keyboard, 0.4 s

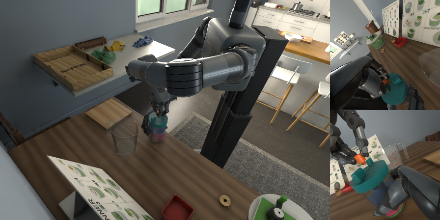R 25 688 642, 42 43 -80, -89 0 -46, 80, tips 16 -2 124, 28 93 125, 6 94 125, -17 92 121. L 25 564 634, 0 100 0, -69 0 73, 11, tips 17 -31 123, 24 -58 125, 6 -59 125, -13 -42 57. Base. Camera 747, 6 65 75, 100 -10 0

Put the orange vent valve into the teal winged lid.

R> x15 L> d1 f6 w3 x11
